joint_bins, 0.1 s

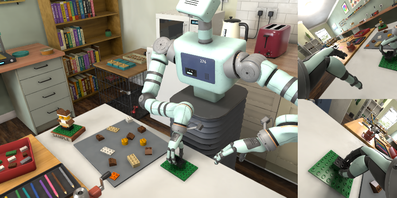R joints 53 2 -58 95 39 -111 116, 438 133 42, 1 20 -98, 100 -2 1, 27, tips 13 18 105, 18 58 105, 3 58 105. L joints 5 74 13 109 125 -63 -2, 465 357 200, 10 -39 -91, -82 48 -30, 81, tips 13 10 103, 18 -89 104, 3 -90 105. Torso joints 194. Base. Camera 1036 581 739, -62 -62 -48, -69 72 -5

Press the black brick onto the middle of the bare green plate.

128 128 128 127 127 129 128 38 128 128 128 128 128 128 128 128 128 128 128 128 128 128 128 128 255 128 128 128 128 128 128 128 128 128 128 128 128 128
